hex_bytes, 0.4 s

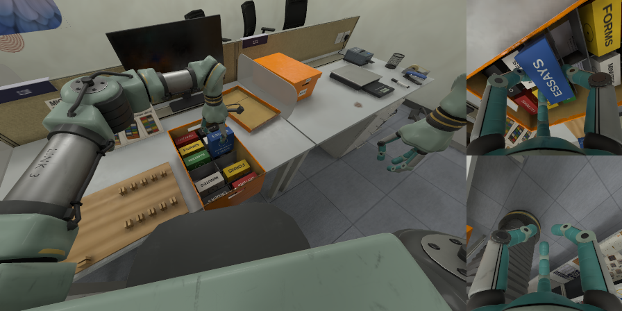R 487 394 280, -1 100 -2, 64 -1 -76, 28, tips 0 -22 147, 19 11 147, -19 11 147. L -65 451 457, 0 100 -3, 52 -3 -85, 43, tips 0 39 147, 20 -15 144, -20 -15 145. Base. Head -10 52. Camera 623, 0 79 61, 100 0 0

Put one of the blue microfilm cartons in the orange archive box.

800800800800800800CD28008008008008008008008008008057E4A30800800800CD6800800800800800800800800800800800800800800
